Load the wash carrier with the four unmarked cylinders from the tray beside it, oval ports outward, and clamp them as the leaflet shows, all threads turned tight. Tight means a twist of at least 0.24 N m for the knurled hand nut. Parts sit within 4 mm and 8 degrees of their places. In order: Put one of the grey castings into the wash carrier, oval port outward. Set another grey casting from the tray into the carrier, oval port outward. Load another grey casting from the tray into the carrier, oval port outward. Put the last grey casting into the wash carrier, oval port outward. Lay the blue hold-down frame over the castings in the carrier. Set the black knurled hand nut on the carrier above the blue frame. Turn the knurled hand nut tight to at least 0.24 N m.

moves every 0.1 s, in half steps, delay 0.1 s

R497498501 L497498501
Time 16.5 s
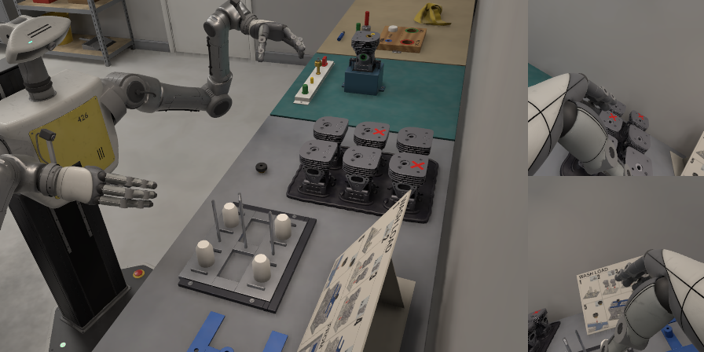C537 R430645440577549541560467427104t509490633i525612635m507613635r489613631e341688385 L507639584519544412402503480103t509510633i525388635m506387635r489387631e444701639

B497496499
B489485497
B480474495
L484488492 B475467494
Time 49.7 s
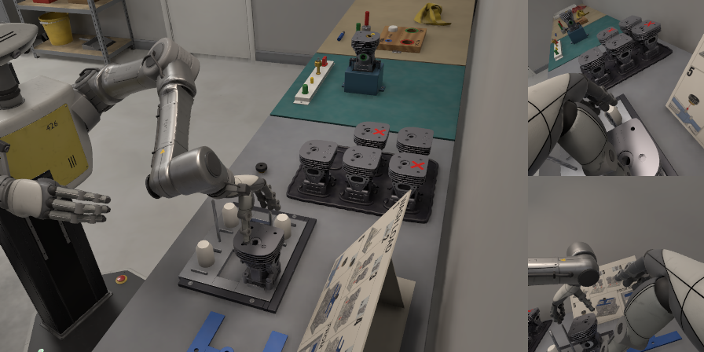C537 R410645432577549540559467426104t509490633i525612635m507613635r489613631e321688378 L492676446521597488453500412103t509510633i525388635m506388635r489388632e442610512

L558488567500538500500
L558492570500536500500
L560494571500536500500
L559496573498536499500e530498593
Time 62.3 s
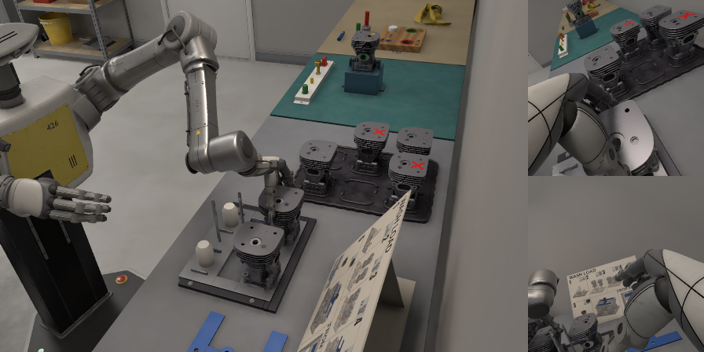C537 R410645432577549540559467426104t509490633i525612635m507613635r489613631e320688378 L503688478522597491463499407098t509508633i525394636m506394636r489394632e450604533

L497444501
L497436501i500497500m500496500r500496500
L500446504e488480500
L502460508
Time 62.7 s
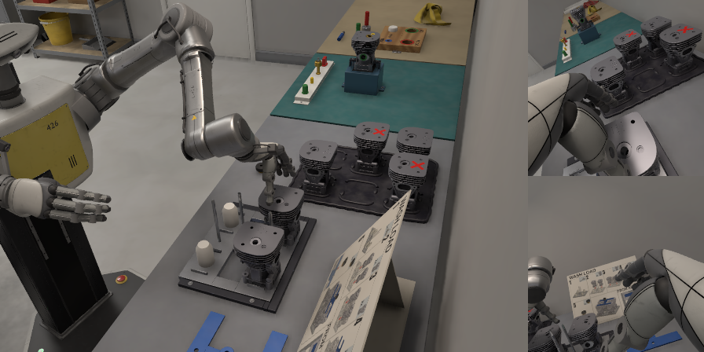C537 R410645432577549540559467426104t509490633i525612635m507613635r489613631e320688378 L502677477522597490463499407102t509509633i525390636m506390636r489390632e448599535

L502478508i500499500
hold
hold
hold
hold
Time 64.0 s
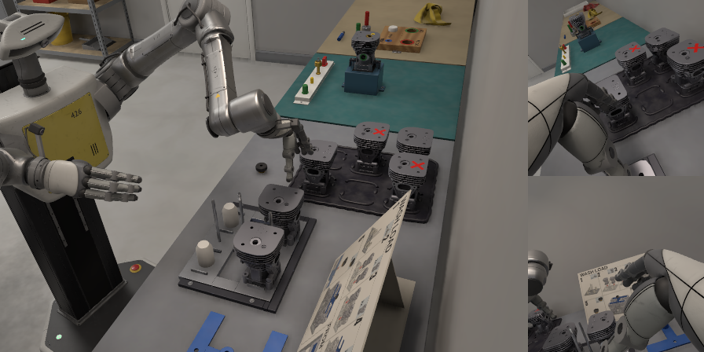C537 R422645446577549540559467426104t509490633i525612635m507613635r489613631e332687393 L515673492522597491463500407103t509509633i525390636m507389636r489388632e459597551

B506564500
B506567500
B506569500
B506571500
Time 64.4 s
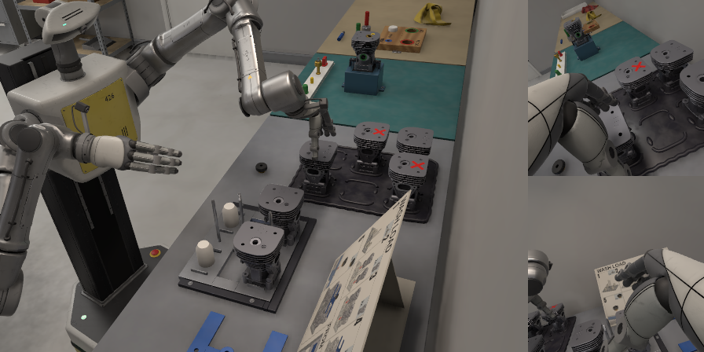C537 R441645470577549540559467426104t509490633i525612635m507613635r489613631e349688414 L534673516522597491463499407103t509509633i525390636m507389636r489388632e476597571

B506569500
B506567501
B506564501
B506559500
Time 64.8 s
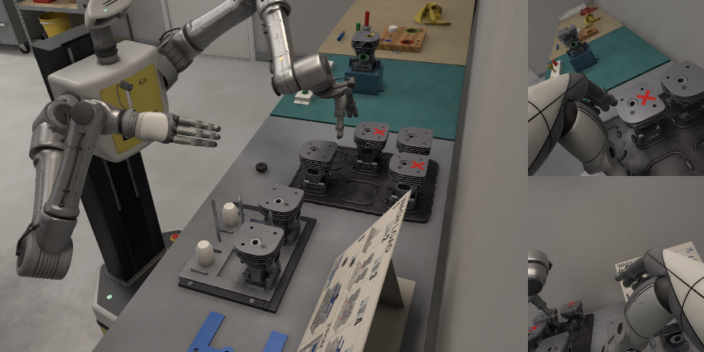C537 R457645491577549540559467426104t509490633i525612635m507613635r489613631e368688437 L550673537522597491463499407103t509509633i525390636m507389636r489388632e494597595

B505553500
B504547500
B503539500
B503531500
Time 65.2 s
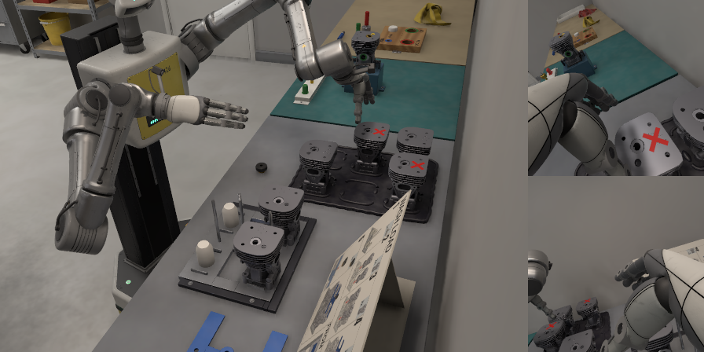C537 R474645511577550540559467426104t509490633i525612635m507613635r489613631e382688455 L567673557522597490463499407103t509509633i525390636m507389636r489388632e509597613

B502521500
B501511500
hold
hold
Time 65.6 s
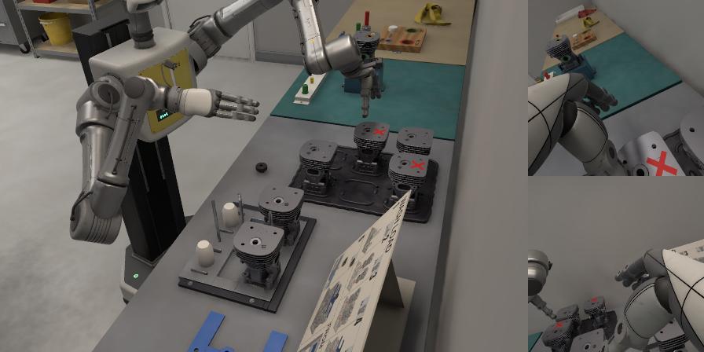C537 R479645517577550540559467426104t509490633i525612635m507613635r489613631e389688463 L572673564522597490463499407103t509509633i525390636m507389636r489388632e515597621

hold
hold
hold
hold
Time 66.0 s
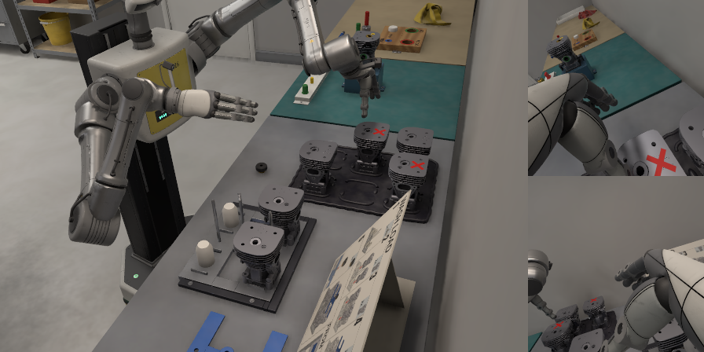C537 R478645517577549540559467426104t509490633i525612635m507613635r489613631e389688463 L571673563522597491463499407103t509509633i525390636m507389636r489388632e515597621

hold
hold
R523510509499494506500
R546522516497488512500
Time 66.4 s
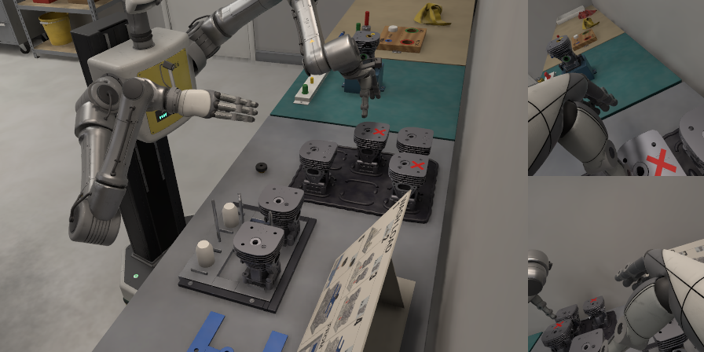C537 R478645517577549540559467426104t509490633i525612635m507613635r489613631e389688463 L571673563522597491463499407103t509509633i525390636m507389636r489388632e515597621

R565530520496484519500
R574534521495482520500
R582538523497480521500e562502516
R585542525496478523500e570502523
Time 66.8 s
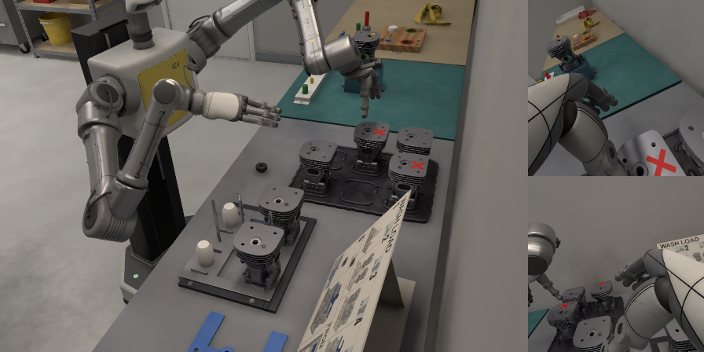C537 R493653521564561547572475435104t509490633i525612635m507613635r489613631e397687465 L571673563522597491463499407103t509509633i525390636m507389636r489388632e515597621

R587544526495478525500e572498524
R588546527495478525500e572494527
R587548526496478523500e574496533
R587550526496478523500
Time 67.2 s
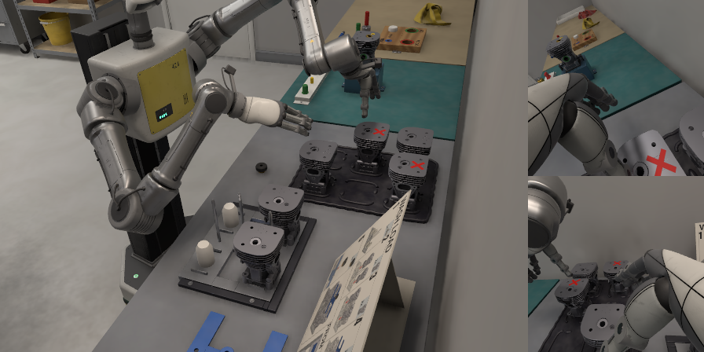C537 R509662525545571554584486448104t509490633i525612635m507613635r489613631e413686470 L571673563522597491463499407103t509509633i525390636m507389636r489388632e515596621

R581552525495480520500
R573550523494484517500
R550544518497488512500
R528534512499494506500
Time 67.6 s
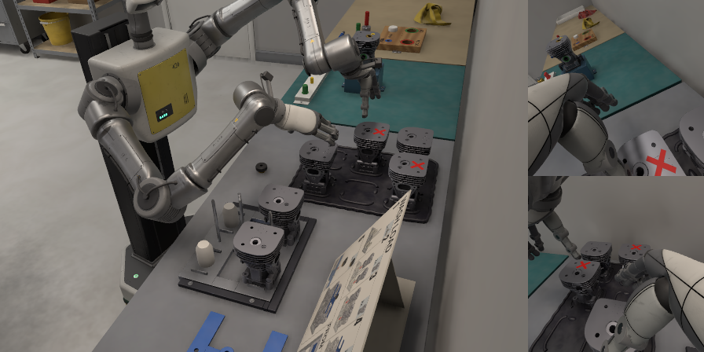C537 R527674531523579557593500463104t509490633i525612635m507613635r489613631e427684477 L571673563522597491463499407103t509509633i525390636m507389636r489388632e515596621

R510518503
hold
hold
hold
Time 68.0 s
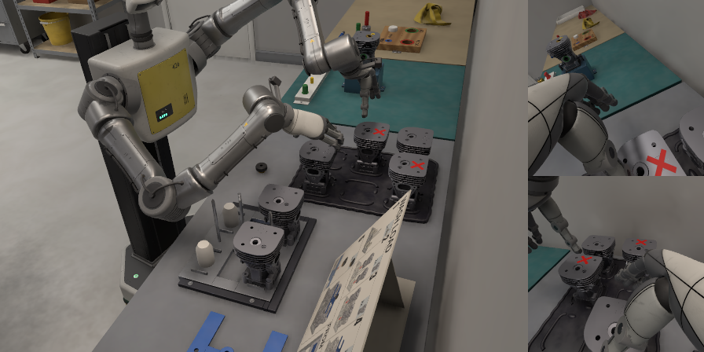C537 R529678532520580557593502464104t509490633i525612635m507613635r489613631e429685479 L571673563522597491463499407103t509509633i525390636m507389636r489388632e515596621

hold
hold
hold
R498496503
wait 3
R496516500499500502500
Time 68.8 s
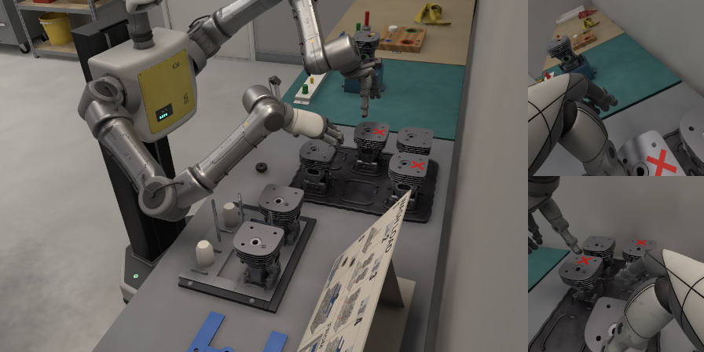C537 R529678532521580557593501464104t509490633i525612635m507613635r489613631e429684479 L571673563522597491463499407103t509509633i525390636m507389636r489388632e515596621

R497534498
R497542498
R498542499e490532508
R500538500e492530509
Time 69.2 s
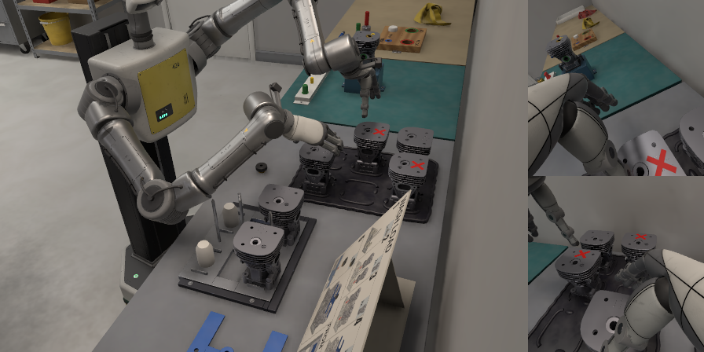C537 R529684531520580557593502464104t509490633i525612635m507613635r489613631e427688479 L571673563522597491463499407103t509509633i525390636m507389636r489388632e515596621

R499498502t500501500i500499500m500498500r500498500
Rt501505501i500495501m500495500r500495500
Rt501508501i500492501m500492500r500492500
Rt502510500i500490500m500490500r500490500
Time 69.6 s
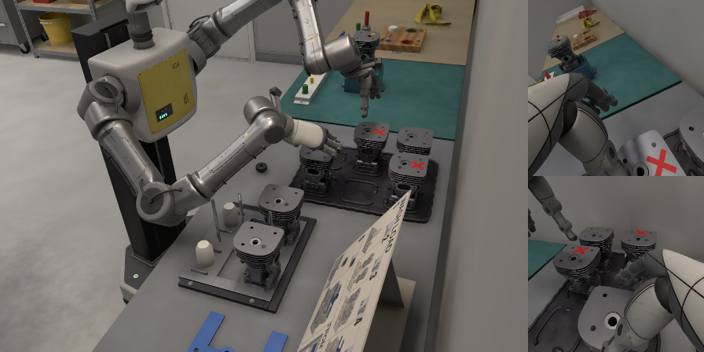C537 R529686531520580557593502464102t509492633i525610635m506611635r489611631e427689479 L571673563522597491463499407103t509509633i525390636m507389636r489388632e515596621

Rt502510500i500490500m500489500r500489500
Rt499500500i500502500m500500501r500499500
Rt499507501i500500501m500500501r500498500
Rt500519501i499492501m500497500r500496500
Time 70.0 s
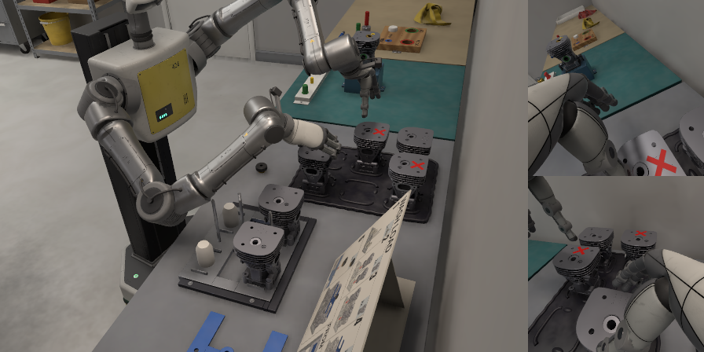C537 R529686531520580556593502464082t511502634i525600636m507601635r489602631e427689479 L571673563522597491463499407103t509509633i525390636m507389636r489388632e515596621

Rt501531499i499483501m500490499r500495501
Rt499516500i500492501m500494499r500499501
R497498501t496487501i500510500m500505500r500504500
R497496501t495468499i501521498m500513500r500512500
